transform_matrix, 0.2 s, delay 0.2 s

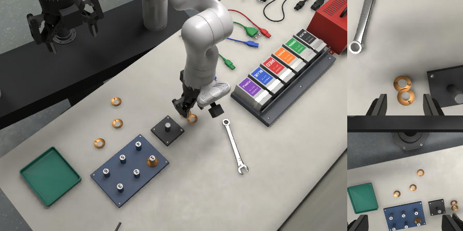R 371 -59 325, 0 0 -100, 0 100 0, 85. L 538 168 76, 0 0 -100, 2 -100 0, 46. Camera 901 -167 903, -39 29 -87, 54 84 4
right matrix: -1.000 0.000 0.000 0.371 0.000 1.000 0.000 -0.059 0.000 0.000 -1.000 0.325; gripper: 0.085
left matrix: 1.000 0.020 0.002 0.538 0.020 -1.000 -0.002 0.168 0.002 0.002 -1.000 0.076; gripper: 0.046

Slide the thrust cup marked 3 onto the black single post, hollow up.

right matrix: -1.000 0.000 0.000 0.371 0.000 1.000 0.000 -0.060 0.000 0.000 -1.000 0.325
left matrix: 0.964 0.267 0.000 0.537 0.267 -0.964 -0.004 0.172 -0.001 0.004 -1.000 0.057
